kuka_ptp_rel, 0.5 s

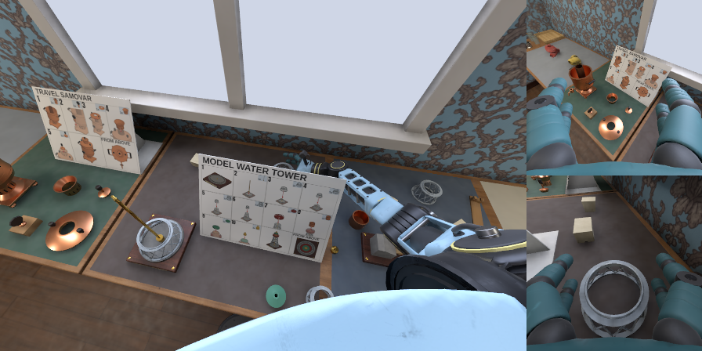R joints 20 31 -25 52 121 -43 -12, 586 -251 65, 64 65 -41, 71 -71 0, 101, tips 19 -58 131, 19 59 132, -19 59 131, -19 -59 131. L joints -10 51 51 127 56 -73 102, 470 500 509, 91 16 -38, 17 -98 0, 112, tips 19 66 131, 19 -66 131, -19 -66 131, -19 66 131. Torso joints 792. Base. Head -18 54. Camera 122 -22 722, 56 -18 -81, -31 -95 0

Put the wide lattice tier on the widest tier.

R: PTP_REL {A1 0.03, A2 -0.03, A3 0.02, A4 -0.06, A5 -0.04, A6 -0.02, A7 0.00}
R: GRIP(70.7)
R: SET_thumb({thumb_x 0.0, thumb_y 12.0, thumb_z -0.3})
R: SET_index({index_x 0.0, index_y -10.1, index_z -0.8})
R: SET_middle({middle_x 0.0, middle_y -10.1, middle_z -0.8})
R: SET_ring({ring_x 0.0, ring_y 0.9, ring_z -0.8})
